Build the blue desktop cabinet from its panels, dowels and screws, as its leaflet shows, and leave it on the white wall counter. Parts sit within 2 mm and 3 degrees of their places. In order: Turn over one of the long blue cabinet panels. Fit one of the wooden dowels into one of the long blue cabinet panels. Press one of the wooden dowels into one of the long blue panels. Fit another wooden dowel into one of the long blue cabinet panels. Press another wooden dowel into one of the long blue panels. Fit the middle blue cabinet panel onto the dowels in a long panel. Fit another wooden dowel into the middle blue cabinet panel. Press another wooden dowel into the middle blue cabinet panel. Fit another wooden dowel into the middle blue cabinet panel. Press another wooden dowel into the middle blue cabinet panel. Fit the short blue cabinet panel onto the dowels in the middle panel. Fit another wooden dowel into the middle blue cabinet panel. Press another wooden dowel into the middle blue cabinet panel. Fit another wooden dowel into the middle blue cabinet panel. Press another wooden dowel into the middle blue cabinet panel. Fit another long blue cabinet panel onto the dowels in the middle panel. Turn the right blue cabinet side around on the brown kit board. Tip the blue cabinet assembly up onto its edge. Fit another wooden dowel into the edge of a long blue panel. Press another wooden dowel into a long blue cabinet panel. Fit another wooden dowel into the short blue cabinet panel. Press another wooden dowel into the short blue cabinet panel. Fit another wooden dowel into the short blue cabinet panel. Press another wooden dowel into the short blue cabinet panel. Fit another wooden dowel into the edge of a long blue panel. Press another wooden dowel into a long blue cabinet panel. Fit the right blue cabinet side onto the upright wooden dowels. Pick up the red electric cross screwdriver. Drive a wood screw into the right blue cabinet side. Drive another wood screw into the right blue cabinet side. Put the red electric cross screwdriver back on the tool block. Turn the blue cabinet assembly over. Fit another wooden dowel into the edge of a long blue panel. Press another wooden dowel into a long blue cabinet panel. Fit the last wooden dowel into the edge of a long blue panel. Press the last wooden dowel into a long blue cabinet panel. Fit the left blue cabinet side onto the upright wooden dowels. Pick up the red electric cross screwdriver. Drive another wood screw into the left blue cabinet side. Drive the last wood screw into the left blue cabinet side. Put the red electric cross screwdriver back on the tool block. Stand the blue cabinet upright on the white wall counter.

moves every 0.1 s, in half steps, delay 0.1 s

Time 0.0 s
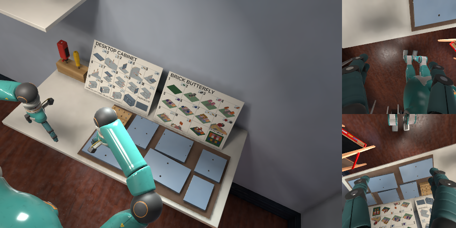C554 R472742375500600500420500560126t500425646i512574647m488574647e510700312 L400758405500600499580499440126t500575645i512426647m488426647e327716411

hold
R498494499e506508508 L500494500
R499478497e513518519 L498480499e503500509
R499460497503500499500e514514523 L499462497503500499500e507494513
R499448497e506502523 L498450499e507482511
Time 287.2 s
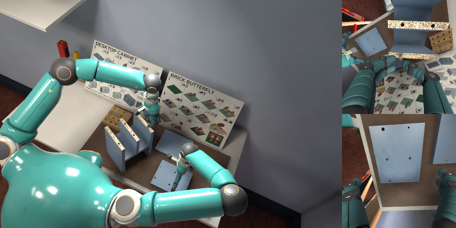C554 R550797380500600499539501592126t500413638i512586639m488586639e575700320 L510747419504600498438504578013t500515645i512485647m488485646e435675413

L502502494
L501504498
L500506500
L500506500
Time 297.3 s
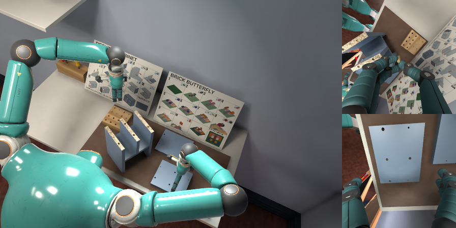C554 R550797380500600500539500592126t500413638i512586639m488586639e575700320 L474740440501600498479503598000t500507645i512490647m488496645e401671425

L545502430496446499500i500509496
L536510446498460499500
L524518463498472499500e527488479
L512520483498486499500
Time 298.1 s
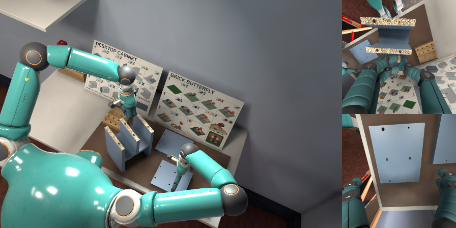C554 R550797380500600500539500592126t500413638i512586639m488586639e575700320 L485744423503600496438505578000t500507645i512490647m488496645e412666418

hold
L500500500
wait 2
L499510497
L497518497501500503500
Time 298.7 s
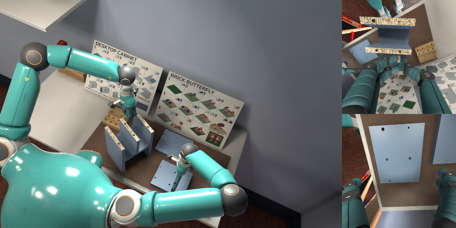C554 R550797380500600500539500592126t500413638i512586639m488586639e575700320 L485745423503600496438505578000t500507645i512490647m488496645e412666418

L497528497503500503500
L499532497503500503500
L498524499
L498512499
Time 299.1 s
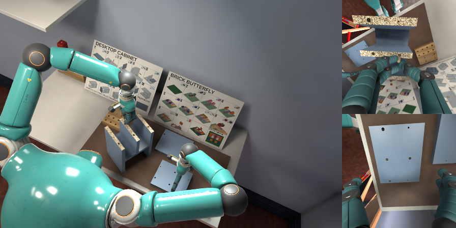C554 R550797380500600500539500592126t500413638i512586639m488586639e575700320 L485751422501600498438502578000t500507645i512490647m488496645e413667418

L500506500
L500506500
L500506500
L500506500
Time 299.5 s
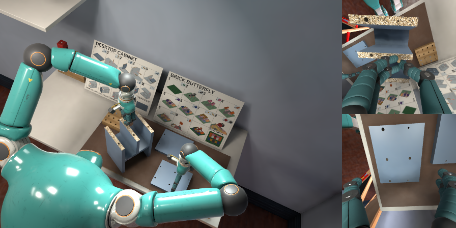C554 R550797380500600500539500592126t500413638i512586639m488586639e575700320 L484752422501600498437502578000t500507645i512490647m488496645e414667418

hold
hold
hold
hold
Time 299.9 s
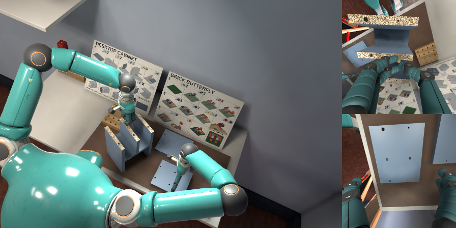C554 R550797380500600500539500592126t500413638i512586639m488586639e575700320 L484753422501600498437502578000t500507645i512491647m488496645e414667418

Lt500496499i500507498
Lt500498499i500503499
Lt500501500i500499500m500499500
Lt500502500i500498500m500498500
Lt500503500i500497500m500496500
Lt500504500i500496500m500495500
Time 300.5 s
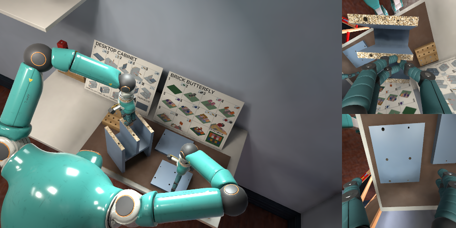C554 R550797380500600500539500592126t500413638i512586639m488586639e575700320 L484753422501600498437502578000t500508645i512489647m488495645e414667418

Lt500507500i500495500m500493501
Lt500505500i500498500m500494501
Lm500495501
Lm500497501
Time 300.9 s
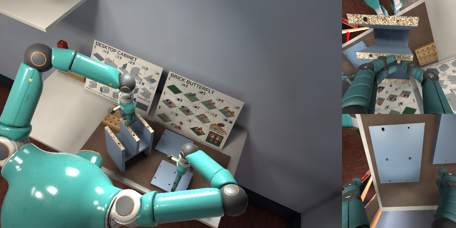C554 R550797380500600500539500592126t500413638i512586639m488586639e575700320 L484753422501600498437502578011t500514645i512485647m488489646e414667418

hold
L500496500
L500492500
L500482500
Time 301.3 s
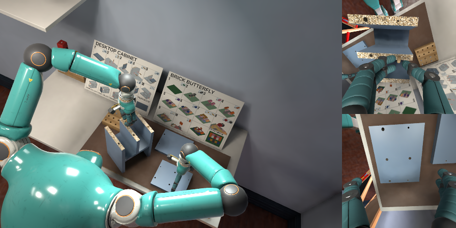C554 R550797380500600500539500592126t500413638i512586639m488586639e575700320 L484752422501600498437502578013t500515645i512485647m488486646e414667418

L500472500
L500476500
L500488500
hold
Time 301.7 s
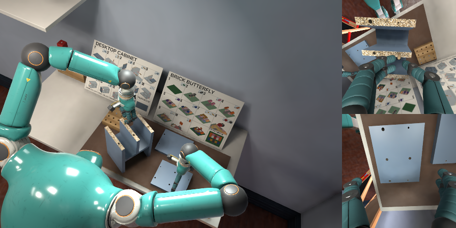C554 R550797380500600500539500592126t500413638i512586639m488586639e575700320 L484748422501600498437502578013t500515645i512485647m488486646e413666417

hold
L501498490499500497500
L504496480497500497500
L504496480497500497500
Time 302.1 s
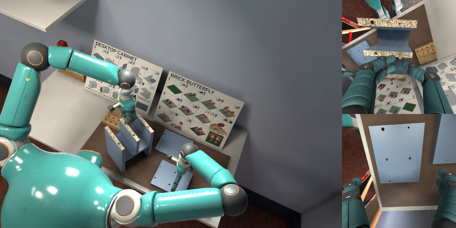C554 R550797380500600500539500592126t500413638i512586639m488586639e575700320 L485747420502600497437504578013t500515645i512485647m488486646e412665417

L503500484499500497500
L502502492
L501504498
L500506500
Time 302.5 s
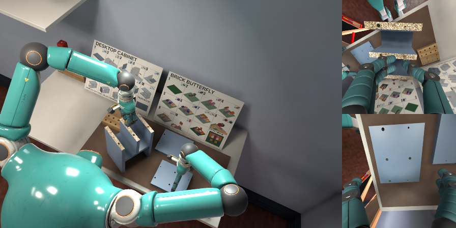C554 R550797380500600500539500592126t500413638i512586639m488586639e575700320 L485747418504600496437505578013t500515645i512485647m488486646e412665417

L500506500
L500510500
L500514500
L499516502
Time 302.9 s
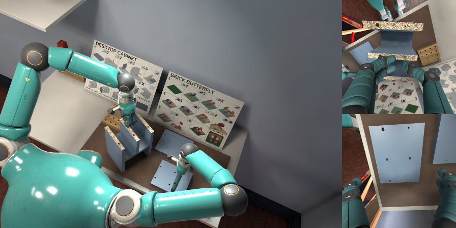C554 R550797380500600500539500592126t500413638i512586639m488586639e575700320 L485749418504600496437505578012t500515645i512485647m488486646e412666417

L500518500
L500522500t500502501
L500524500498500499500
L500528500t500503502
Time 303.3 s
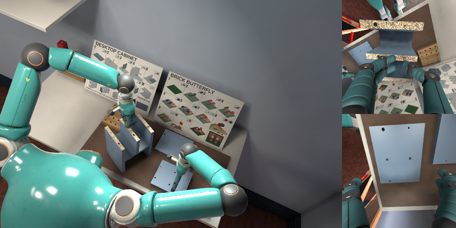C554 R550797380500600500539500592126t500413638i512586639m488586639e575700320 L485750418504600497437505578011t500514644i512485647m488486646e413666417

L500530500
L502534501t500504503
L503538499t500505503
L503540499t500506504
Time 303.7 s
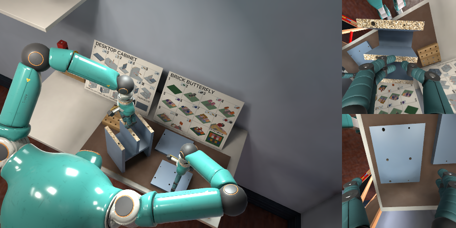C554 R550797379500600500539500592126t500413638i512586639m488586639e575700320 L485752419504600497437505578010t500512643i512485647m488486646e413666418

L503542499t500507505
L503540499t500508505
Lt500509506
L503536497t500511506
